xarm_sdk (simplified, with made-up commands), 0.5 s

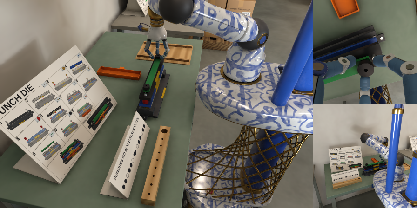R 426 -122 957, -1 -1 -100, -78 -63 1, 33, tips 0 -24 146, 21 11 145, -21 12 145. Base. Camera 233 855 1530, 15 -73 -66, -98 -20 0
arm.set_servo_cartesian([425.8, -121.9, 956.9, 179.2, 0.2, -51.1])
arm.set_gripper_position(195)
arm.move_thumb(0.0, -24.5, 145.9)
arm.move_index(21.2, 11.5, 145.4)
arm.move_middle(-20.8, 12.4, 145.5)
base.move(0.0, 0.0, 0.0)

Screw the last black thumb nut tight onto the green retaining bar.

arm.set_servo_cartesian([425.8, -120.5, 957.1, 180.2, 0.4, 14.0])
arm.set_gripper_position(219)
arm.move_thumb(0.0, -25.4, 146.9)
arm.move_index(23.0, 13.2, 146.1)
arm.move_middle(-23.1, 13.3, 146.2)
base.move(0.0, -0.1, 0.0)
